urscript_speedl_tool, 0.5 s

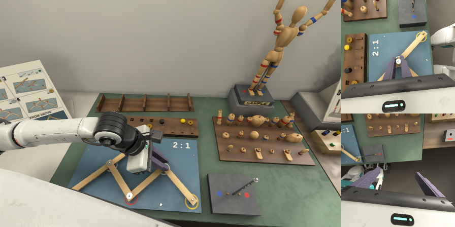R 387 265 30, 0 100 0, 96 0 -28, 128. L -22 501 187, 44 90 1, 3 0 -100, 16. Base. Head 16 50. Camera 565, 0 76 65, 100 0 0

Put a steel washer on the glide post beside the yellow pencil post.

speedl(in_tool([0.000, 0.000, 0.000, 0.00, 0.00, 0.00]), a=5) # right
rq_move(0) # right
speedl(in_tool([-0.001, -0.001, 0.001, 0.00, 0.00, 0.00]), a=5) # left
rq_move(198) # left
set_base([0.000, 0.000, 0.000])
set_head([0.00, 0.00])
